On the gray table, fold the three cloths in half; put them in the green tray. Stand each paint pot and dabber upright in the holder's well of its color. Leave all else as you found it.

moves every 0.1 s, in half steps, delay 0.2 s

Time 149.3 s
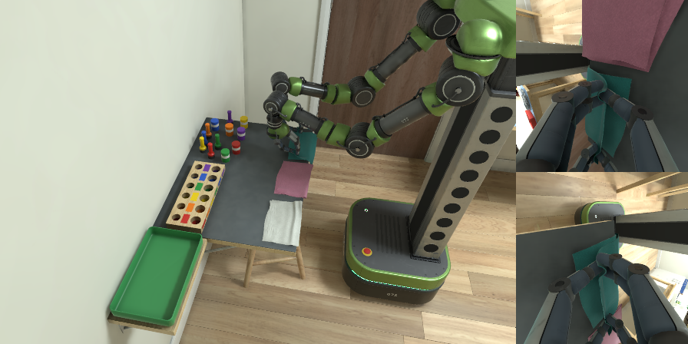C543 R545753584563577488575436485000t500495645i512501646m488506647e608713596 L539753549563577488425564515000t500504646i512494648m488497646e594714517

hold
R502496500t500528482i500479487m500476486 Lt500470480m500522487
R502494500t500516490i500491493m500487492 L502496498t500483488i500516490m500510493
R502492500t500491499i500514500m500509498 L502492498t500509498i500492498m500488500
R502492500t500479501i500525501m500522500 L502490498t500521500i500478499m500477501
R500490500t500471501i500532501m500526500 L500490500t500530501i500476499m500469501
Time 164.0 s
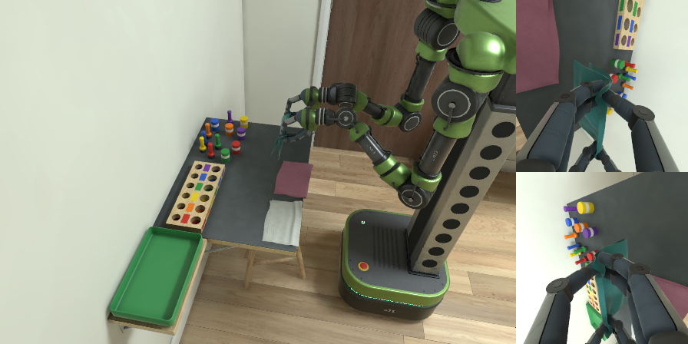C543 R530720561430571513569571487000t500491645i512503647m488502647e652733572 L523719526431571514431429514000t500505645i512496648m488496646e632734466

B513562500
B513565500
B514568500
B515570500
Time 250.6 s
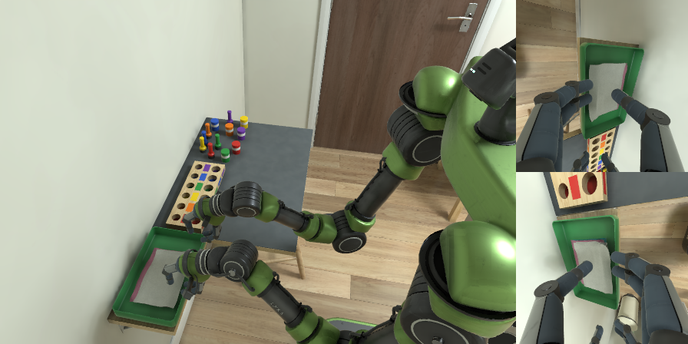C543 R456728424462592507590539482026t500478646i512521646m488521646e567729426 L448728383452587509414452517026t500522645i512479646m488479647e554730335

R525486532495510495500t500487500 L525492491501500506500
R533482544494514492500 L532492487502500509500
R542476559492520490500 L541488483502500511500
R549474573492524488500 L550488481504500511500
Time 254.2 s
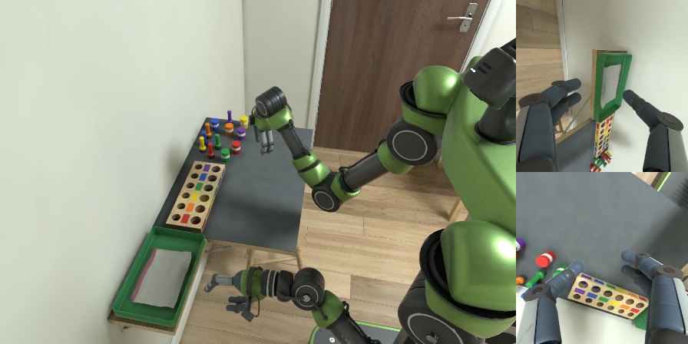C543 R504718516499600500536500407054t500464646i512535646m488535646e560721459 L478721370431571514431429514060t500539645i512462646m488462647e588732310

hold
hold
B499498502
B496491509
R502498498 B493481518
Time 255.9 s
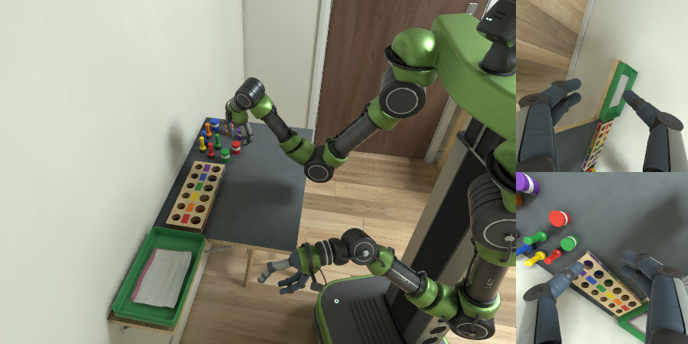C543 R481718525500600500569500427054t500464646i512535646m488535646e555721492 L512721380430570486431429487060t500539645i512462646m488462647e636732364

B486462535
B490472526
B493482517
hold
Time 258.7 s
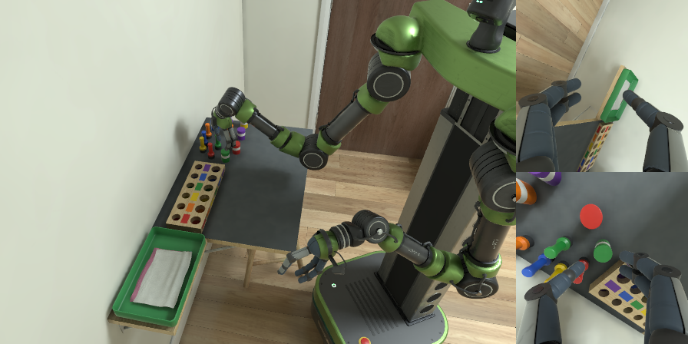C543 R467739543500600500562500422049t500466645i512533647m488533647e552722510 L523721387433571477433429477060t500539645i512462646m488462647e649732391

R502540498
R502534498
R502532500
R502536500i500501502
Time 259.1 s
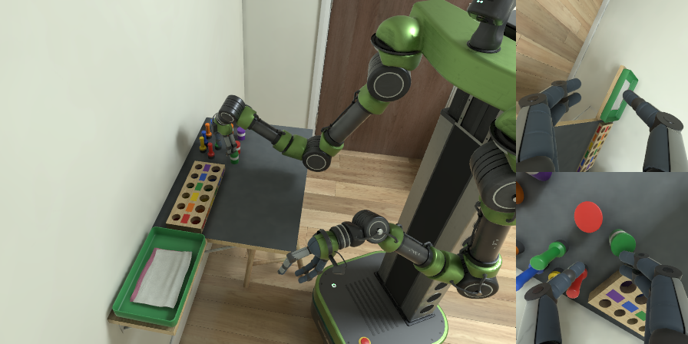C543 R467745543500600500561500421049t500466645i512532645m488533647e555723509 L524721386433570477433429477060t500539645i512462646m488462647e649732391

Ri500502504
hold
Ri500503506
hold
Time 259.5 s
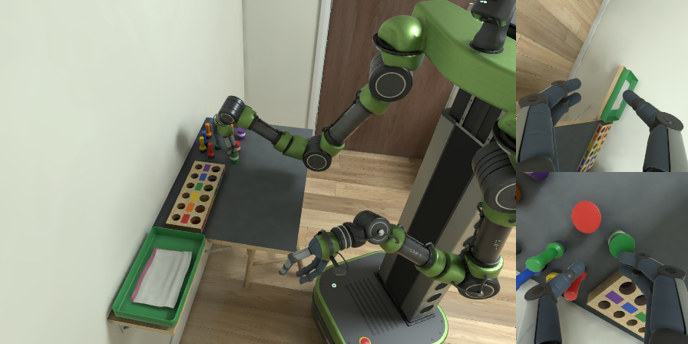C543 R467746543501600500561499421049t500466645i512531643m488533647e554723509 L524721386433570477433429477060t500539645i512462646m488462647e649732391

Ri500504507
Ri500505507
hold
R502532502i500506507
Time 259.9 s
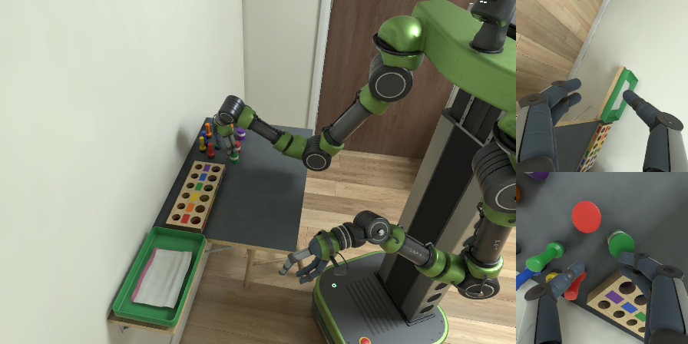C543 R467746543501600500561499421048t500466645i512531644m488533647e554723510 L524721386433570477433429477060t500539645i512462646m488462647e649732391

R502526502i500507506
R502518502i500507506
R502510502i500508505
R502498500
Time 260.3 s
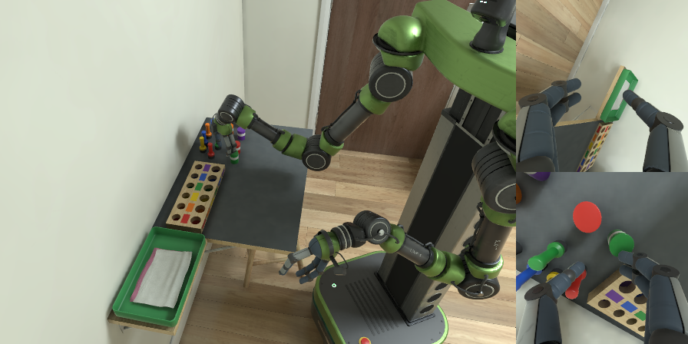C543 R467745543502600499561499421048t500466645i512531647m488533647e554723510 L524721386433570477433429477060t500539645i512462646m488462647e649732391

R504488499501498504500i500508503
R509482498501494504500i500508502
R515480497502490502500
R522478495502488502500i500501499
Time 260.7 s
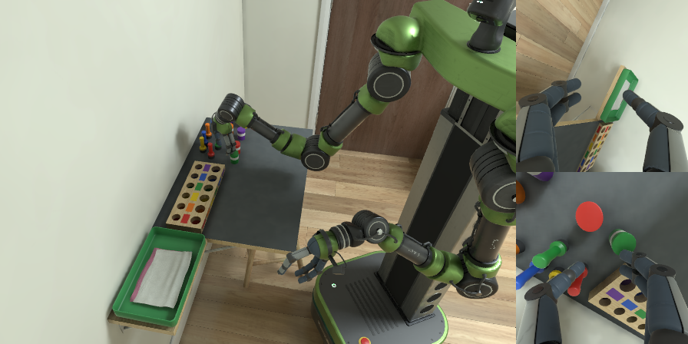C543 R467744543501600499562499422051t500466645i512537650m488533647e554723510 L523721387433571477433429477060t500539645i512462646m488462647e649732392

R528482494502486502500i500496497
R528488492502486500500i500494496
R528494494500484500500
R526500494500486500500
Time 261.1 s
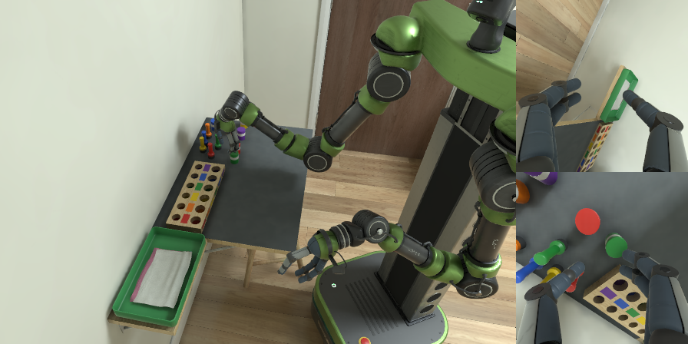C543 R470741542500600500567500426051t500466645i512536649m488533647e556724509 L523721387433571477433429477060t500539645i512462646m488462647e649732391

R524504495500486500500
R521508497500488500500
R517510496500490500500
R515508497500492500500
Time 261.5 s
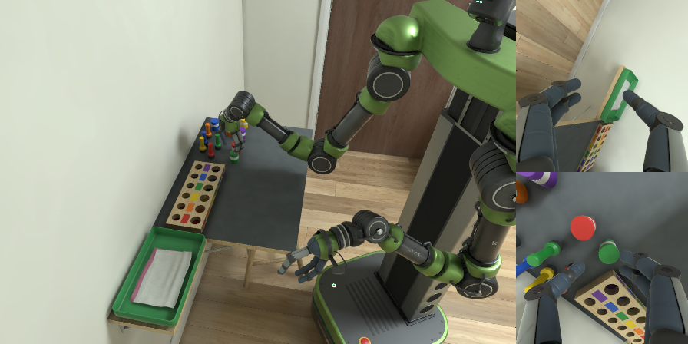C543 R475741541500600500573500432049t500466645i512533647m488533647e561726509 L523721387433571477433429477060t500539645i512462646m488462647e649732391

R511508496500494500500
R509504498
hold
R504500501500498500500
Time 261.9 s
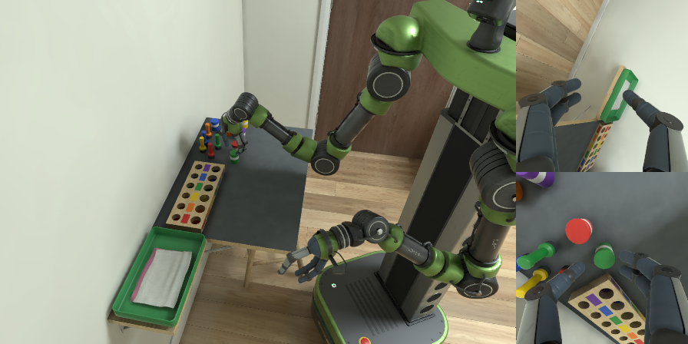C543 R476743541500600500576500435049t500466645i512533647m488533647e563727508 L523721387433571477433429477060t500539645i512462646m488462647e649732391

hold
hold
R502498498
hold
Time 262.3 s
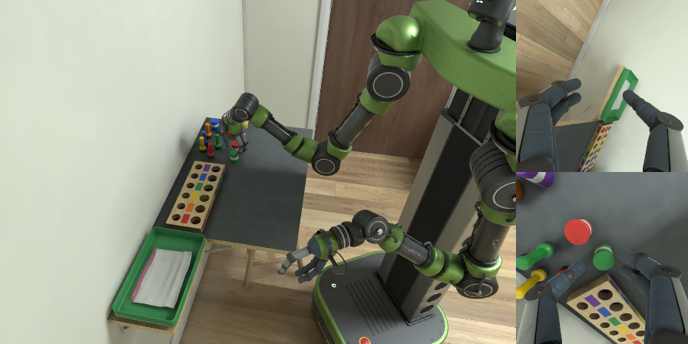C543 R477743541500600500577500436049t500466645i512533647m488533647e563727508 L523721387433571477433429477060t500539645i512462646m488462647e649732391

R500502498
R501506496
R499512496
R499516496
R501520496
R503522497
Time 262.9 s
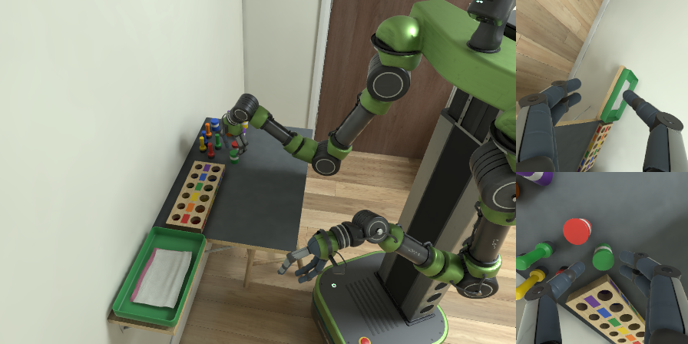C543 R476744541500600500577500436049t500466645i512533647m488533647e564727508 L523721387433571477433429477060t500539645i512462646m488462647e649732391

R502522498
R502518498
R502514500
R502508500
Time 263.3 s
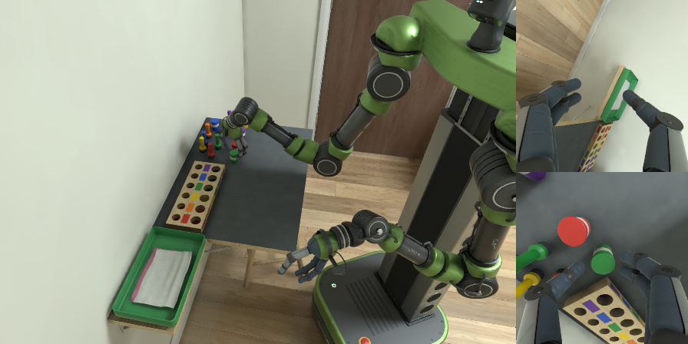C543 R476748540500600500577500436049t500466645i512533647m488533647e565728507 L523721387433571477433429477060t500539645i512462646m488462647e649732391

R502504500
hold
hold
hold
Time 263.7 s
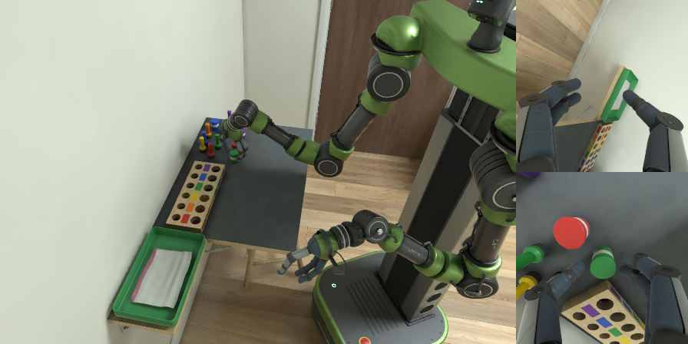C543 R476750540500600500577500436049t500466645i512533647m488533647e566728507 L523721387433571477433429477060t500539645i512462646m488462647e649732391

Rt500505500i500495500m500495500
hold
Rt500505500i500495500m500495500
Rt500505500i500495500m500494500
Rt500505500i500495500m500494500
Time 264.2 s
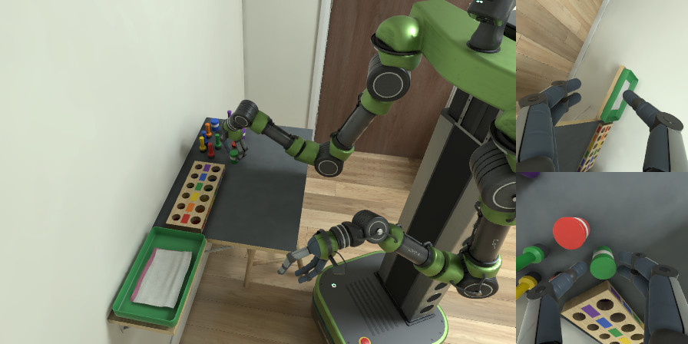C543 R476750540500600500577500436041t500470645i512529647m488528647e566728507 L523721387433571477433429477060t500539645i512462646m488462647e649732391

Rt500505500i500495500m500495500
Rt500505500i500495500m500494500
Rt500505500i500495500m500494500
Rt500501500i500495500m500494500
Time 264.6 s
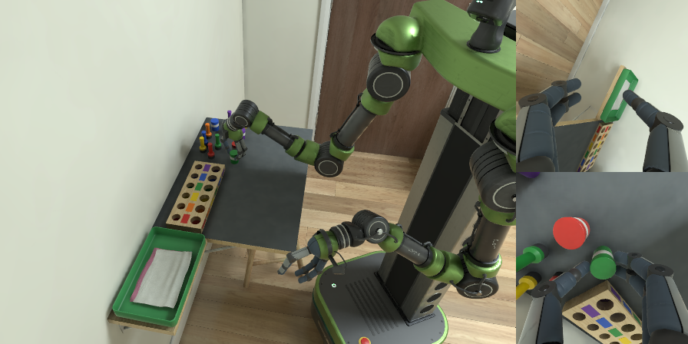C543 R476750540500600500577500436030t500476645i512524647m488523647e566728507 L523721387433571477433429477060t500539645i512462646m488462647e649732391

Rt500503499i500498499m500497499
Rt500508497i500495498m500495498
Rt500512496i500493498m500493497
Ri500493498
Rt500511497i500492498m500491497
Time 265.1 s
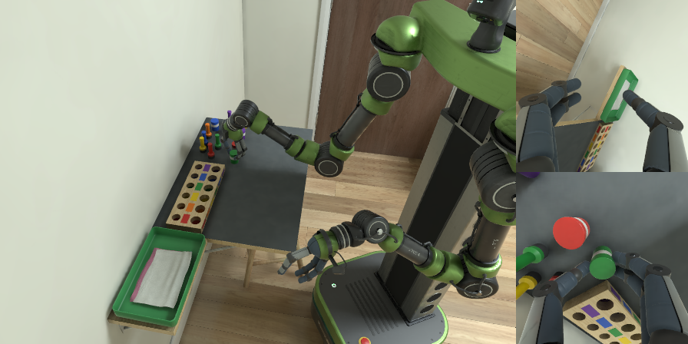C543 R476750540500600500577500436028t500477645i512522646m488521647e566728507 L523721387433571477433429477060t500539645i512462646m488462647e649732391

hold
hold
Ri500491497
hold
hold
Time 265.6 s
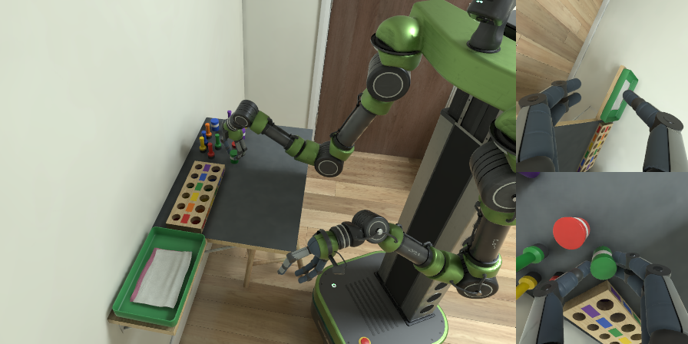C543 R476750540500600500577500436026t500478645i512522647m488521647e566728507 L523721387433571477433429477060t500539645i512462646m488462647e649732391

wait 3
R500492498
R500484498
R502474498
R502466498
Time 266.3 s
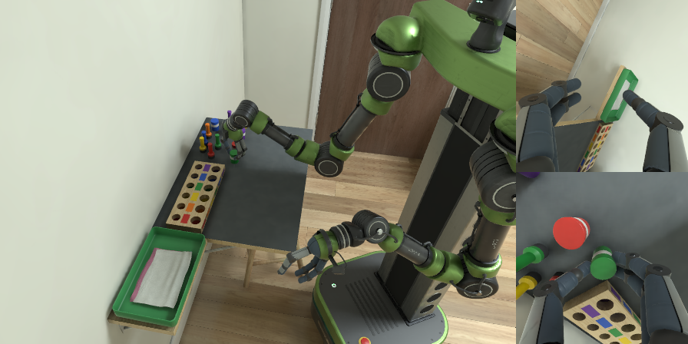C543 R476750540500600500577500436026t500478645i512522646m488521647e566728507 L523721387433571477433429477060t500539645i512462646m488462647e649732391

R501458496
R498452491
R491454475500498500500
R483460459500496500500
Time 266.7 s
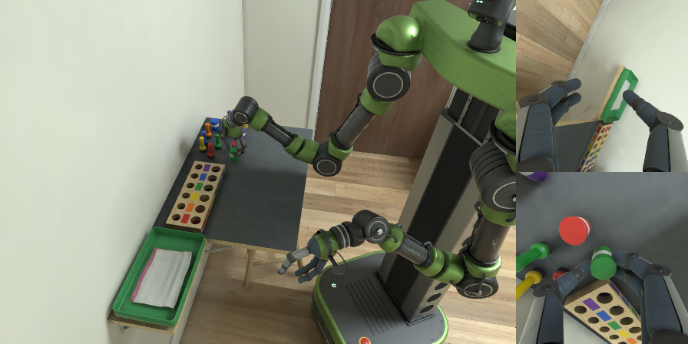C543 R476744540500600500577500436026t500478645i512522646m488521647e563727508 L523721387433571477433429477060t500539645i512462646m488462647e649732391

R476468445
R473474438500496500500
R472480436
R472484434
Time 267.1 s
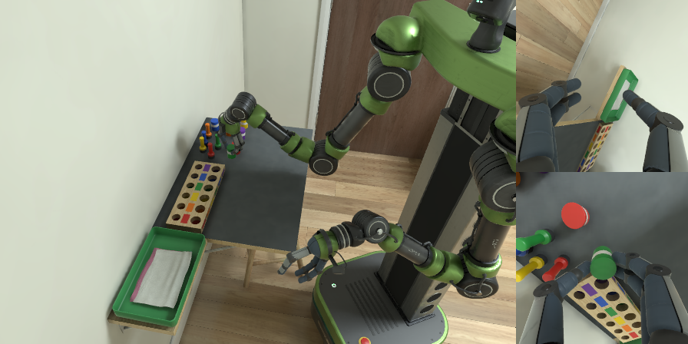C543 R473738534500600501578500437026t500478645i512522646m488521647e559726506 L523721387433571477433429477060t500539645i512462646m488462647e649732391

R470490434498496500500
R470494434
R470498434500496500500
R470500434
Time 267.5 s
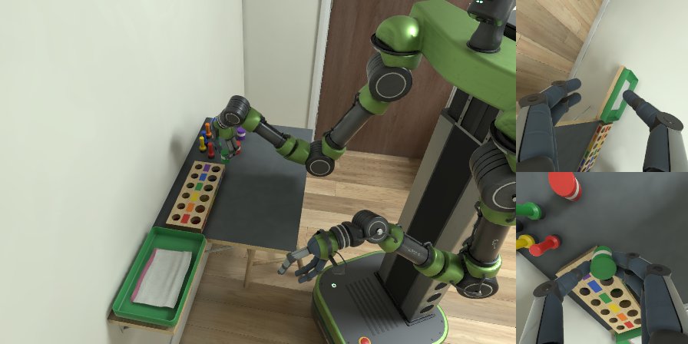C543 R468736523500600500579500438026t500478645i512522646m488521647e555724503 L523721387433571477433429477060t500539645i512462646m488462647e649732391

R470498434500496502500
R470500434
R473500438
R475502441500498500500
